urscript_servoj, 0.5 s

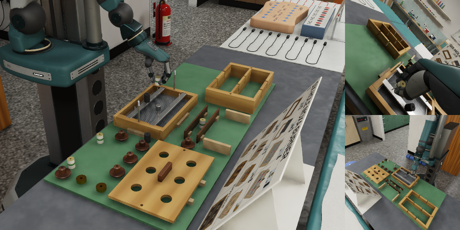R joints -100 12 134 -4 0, -34 440 92, 0 0 -100, -18 98 0, 10, tips 15 35 124, 24 59 126, 7 60 125. Torso joints 529. Base. Camera 960 985 664, -76 -37 -53, -46 89 3
servoj([-1.7478, 0.2148, 2.3447, -0.0674, -0.0011])
rq_move(229)
set_thumb([0.015, 0.035, 0.124])
set_index([0.024, 0.059, 0.126])
set_middle([0.007, 0.060, 0.125])
set_torso([0.529])
set_base([0.000, 0.000, 0.0000])

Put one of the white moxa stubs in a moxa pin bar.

servoj([-1.7473, 0.2465, 2.3598, -0.1363, 0.0041])
rq_move(255)
set_thumb([0.016, 0.041, 0.122])
set_index([0.023, 0.055, 0.124])
set_middle([0.007, 0.057, 0.124])
set_base([0.000, 0.000, -0.0003])
